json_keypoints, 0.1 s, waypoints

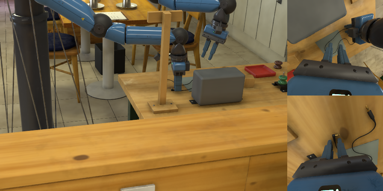R 623 110 869, 4 2 -100, -57 82 0, 18. L 706 196 1006, -20 -19 -96, -95 -19 24, 20. Camera 1418 -1451 1648, -47 77 -43, 84 54 4
{"right": {"points": [618.4, 107.8, 988.8, 633.7, 94.7, 869.0, 611.9, 126.1, 868.8]}, "left": {"points": [730.0, 218.0, 1121.2, 687.0, 191.8, 1010.5, 724.9, 199.4, 1001.1]}}

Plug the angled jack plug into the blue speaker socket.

{"right": {"points": [618.0, 106.6, 985.3, 633.7, 94.1, 865.4, 611.4, 125.2, 865.4]}, "left": {"points": [728.3, 218.2, 1122.2, 685.8, 191.3, 1011.4, 723.9, 198.8, 1002.2]}}
